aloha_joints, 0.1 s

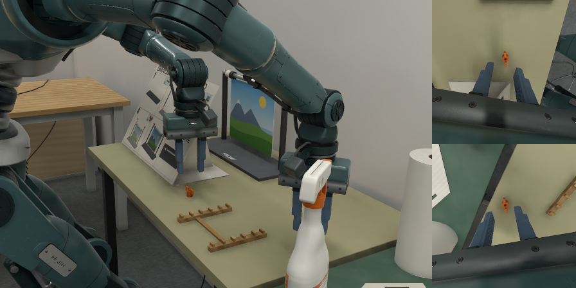R joints 90 78 -122 93 -92 58 -24, 381 -480 66, 0 -1 -100, -64 77 -1, 35. L joints 67 -10 -99 82 -112 82 -8, 320 -145 69, 0 -1 -100, -97 23 0, 35. Torso joints 350. Base. Camera -153 -1073 465, 48 82 -31, 87 -50 2
[1.172, -0.178, -1.721, 1.424, -1.953, 1.436, -0.144, 0.32, 1.575, 1.363, -2.129, 1.629, -1.613, 1.018, -0.420, 0.31, 0.350, 0.000, 0.000, 0.000]

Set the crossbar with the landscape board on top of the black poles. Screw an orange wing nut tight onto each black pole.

[1.161, -0.182, -1.734, 1.407, -1.960, 1.421, -0.168, 0.32, 1.556, 1.354, -2.133, 1.620, -1.614, 0.997, -0.409, 0.31, 0.350, 0.000, 0.000, 0.000]
